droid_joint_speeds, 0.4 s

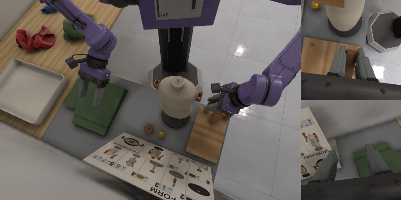R joints 158 56 30 127 41 84 71, 532 -327 1037, 66 -37 -65, -49 -87 0, 58. L joints 113 39 64 88 110 84 -98, 527 113 947, -16 -42 -89, -94 35 0, 23. Torso joints 685. Base. Camera 757 -38 1559, -38 -12 -92, -3 99 -12

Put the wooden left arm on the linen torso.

[0.00, 0.00, 0.00, 0.00, 0.00, 0.00, 0.00, 0.39, 0.21, 0.08, 0.07, 0.21, 0.01, 0.12, 0.17, 1.00, 0.000, 0.000, 0.000, 0.000]
